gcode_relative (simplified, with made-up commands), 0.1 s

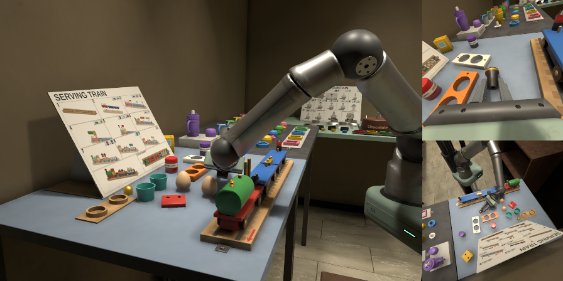R 538 -213 22, -16 -88 -45, -96 24 -13, 25. Camera 742 759 318, -16 -97 -20, -99 16 1

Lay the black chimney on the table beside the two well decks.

G91 G1 X0.0 Y0.0 Z-0.3 A0.0 B0.0 C0.0 S35.5
